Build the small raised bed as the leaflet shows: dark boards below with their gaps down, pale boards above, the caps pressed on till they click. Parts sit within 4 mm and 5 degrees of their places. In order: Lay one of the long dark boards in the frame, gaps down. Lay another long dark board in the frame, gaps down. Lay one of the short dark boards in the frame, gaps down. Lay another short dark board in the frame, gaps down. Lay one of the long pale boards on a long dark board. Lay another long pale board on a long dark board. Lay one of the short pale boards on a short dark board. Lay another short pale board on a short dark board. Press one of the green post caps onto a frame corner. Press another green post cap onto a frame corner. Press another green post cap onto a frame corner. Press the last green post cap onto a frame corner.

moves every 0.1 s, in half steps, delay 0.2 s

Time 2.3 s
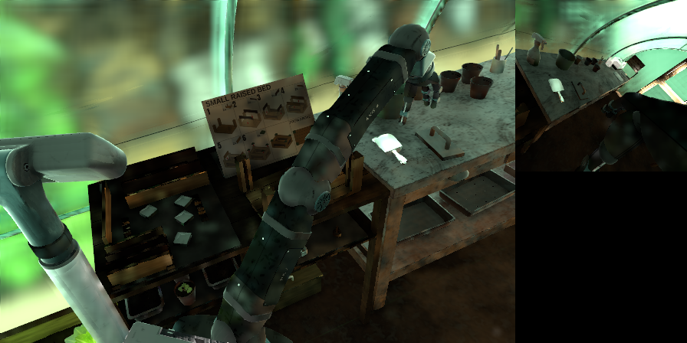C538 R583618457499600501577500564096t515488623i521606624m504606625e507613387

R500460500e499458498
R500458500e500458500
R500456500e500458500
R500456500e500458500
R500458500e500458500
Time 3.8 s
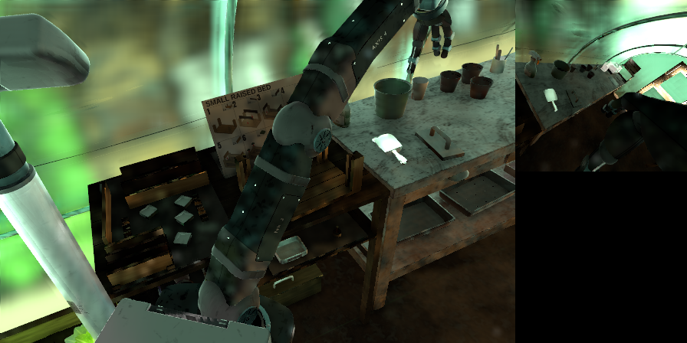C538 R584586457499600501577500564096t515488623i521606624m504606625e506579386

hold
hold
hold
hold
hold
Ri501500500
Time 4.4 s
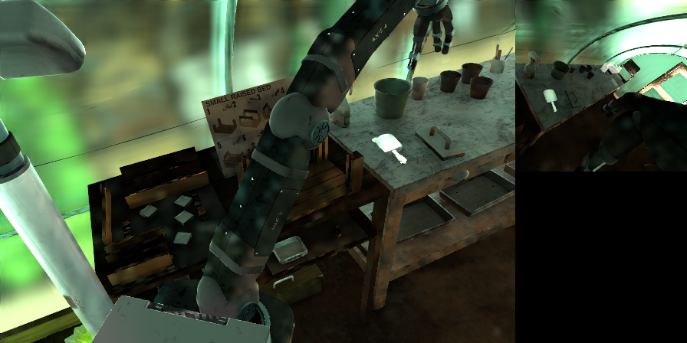C538 R584585457499600501577500564096t515488623i521606624m504606625e506577385

Ri502500500m501500500
Rm502500500
Rm502500500
hold
Ri501500500
hold
Rt500501500i500499500m500499500
R492510502502500499500t500511501i500485501m500488500
R481524507503498498500t500513501i500485501
R461542512505498497500t500514501i500487500m500488500
R445560517510496496500t500513500i500489500m500488500
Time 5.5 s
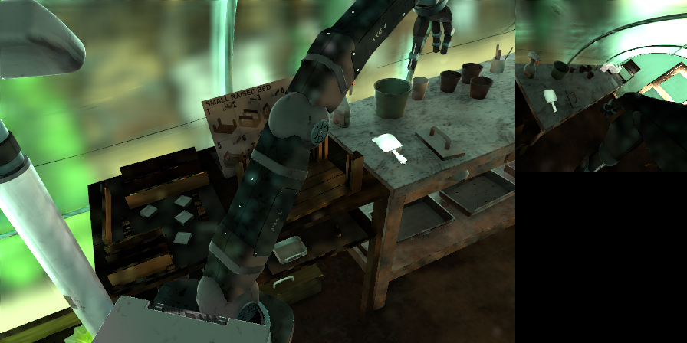C538 R583587458500600501577499564088t515495624i524596626m506599625e502574383

R435572521511496495500t500513500i500488500m500488500
R434576522513494494500t500512500i500488500m500488500
R434578522511494495500t500511500i500490500m500488500
R434578522512494497500t500509500i500495500m500490500
R444566520511496498500t500502500i500496500m500495500
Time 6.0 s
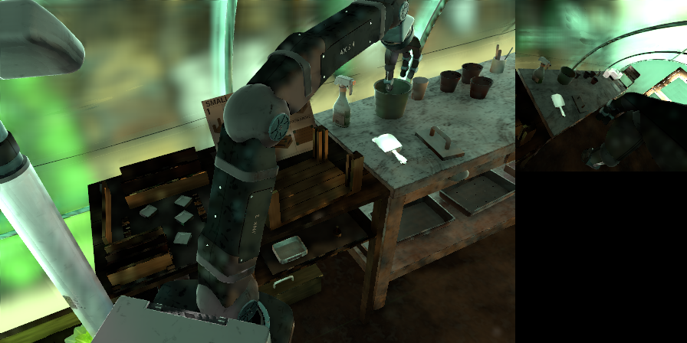C538 R568604463504599511574490567050t515514625i524577625m506581625e485565371

R459548514507496500500t500503500i500498500m500497500
R476528510i500497500
Rt500509498i500495499m500495498
Rt500501500i500501500m500499500
R498500501502500499500i500502500
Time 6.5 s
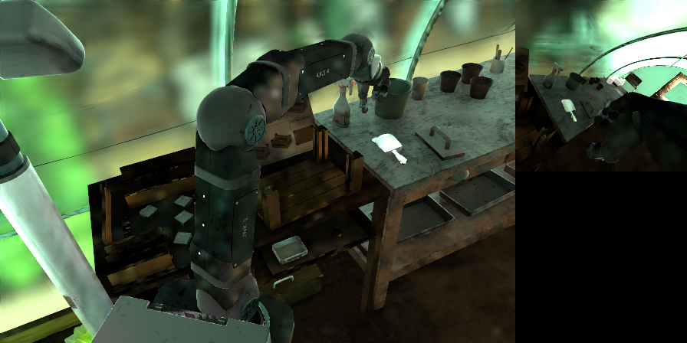C538 R557617467504598517571485568033t515523624i524570625m506572625e480563368

hold
R500498500500500500500
R500498500
R500500500
B501500497
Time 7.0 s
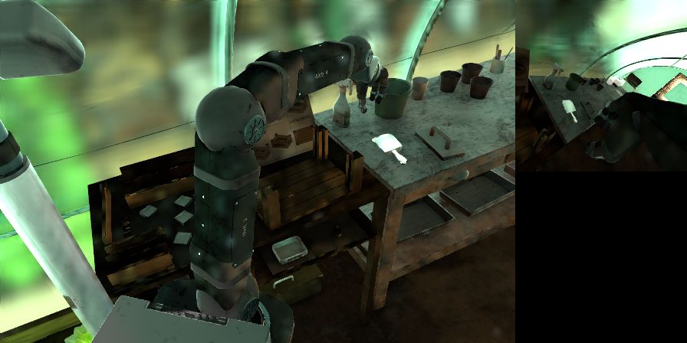C538 R557617467505598518571484568035t515522624i524572625m506572625e480563367

B502500489
B505500478
B507500466
R503502501 B509500456
B511499447
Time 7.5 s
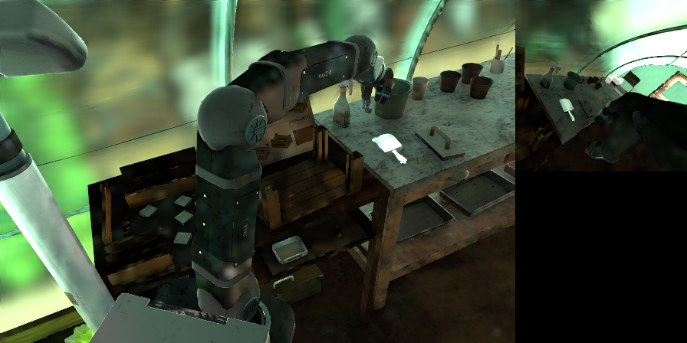C538 R563617464505598518574484565035t515522624i524572625m506572625e482563368

R502500499 B513499438
R502500499 B515499432
B516499427
B517499423
R502500499 B517499420
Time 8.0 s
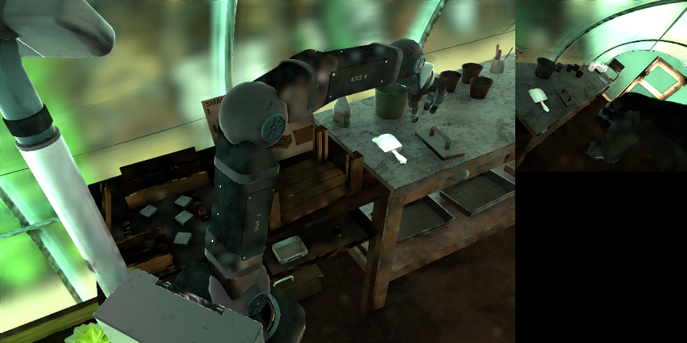C538 R594617443510598516588484545035t515522624i524572625m506572625e491563370

B517499420
B517499421
B517499423
B516499427
B514499432
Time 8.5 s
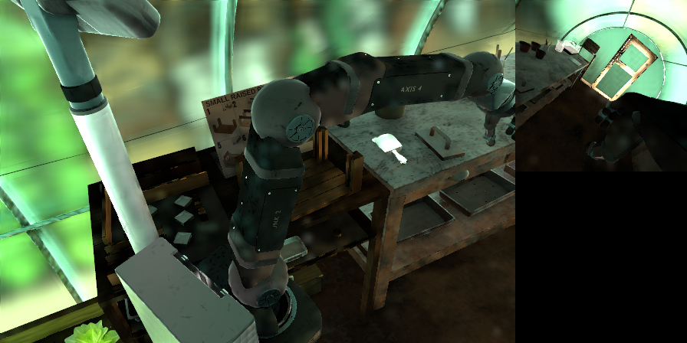C538 R620617412513598513597484520035t515522624i524572625m506572625e503563369

B513499440
B511499449
R498500501 B509499458
B507499469
R498498501 B505500480
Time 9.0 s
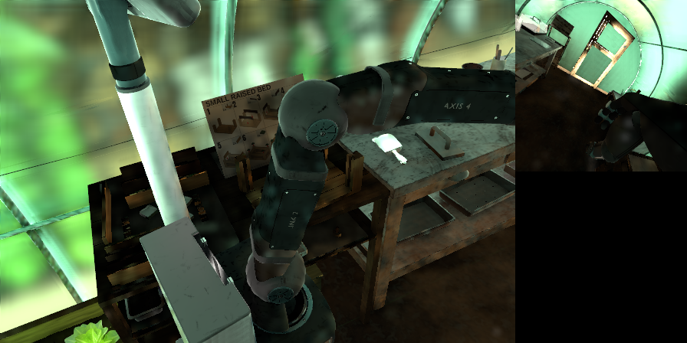C538 R635617381516598509599484498035t515522624i524572625m506572625e511563366

B502500491
B500500500
B500500507
B500500514
R501500502 B500500521
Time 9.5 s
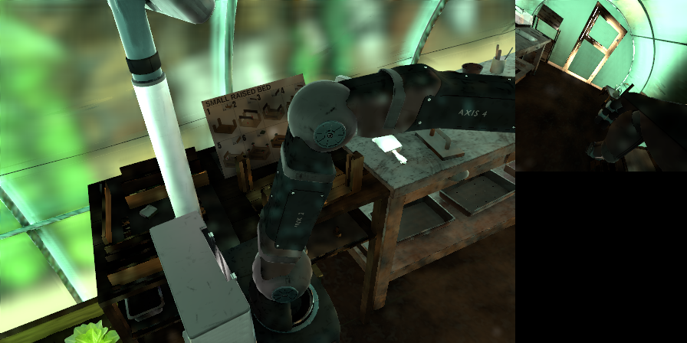C538 R638617375516598509599484493035t515522624i524572625m506572625e512563365

B500500527
R498500501 B500500533
B500500538
B500500544
B500500549
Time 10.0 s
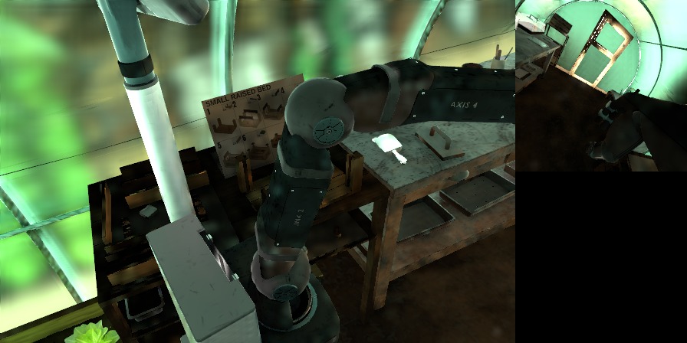C538 R635617390515598510599484502035t515522624i524572625m506572625e511563369

R499498503 B500500554
B500500559
B500500563
B500500568
B500500572
